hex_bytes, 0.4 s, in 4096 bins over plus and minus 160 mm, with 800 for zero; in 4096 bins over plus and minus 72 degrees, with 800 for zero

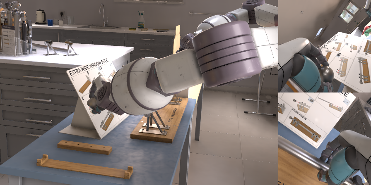R 138 421 1687, 0 100 0, -97 0 23, 22, tips 23 37 153, 34 79 154, 9 79 155. L -148 371 1243, -41 69 59, 9 68 -73, 41, tips 22 -25 153, 33 -87 155, 8 -86 154. Base. Camera 533, 1 26 97, 100 -3 0

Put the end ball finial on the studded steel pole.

800800800800800800EFE7F18008008068128088097F07FD9F28C66EE884A0271EC737EB7FA802800800800800800800800800800
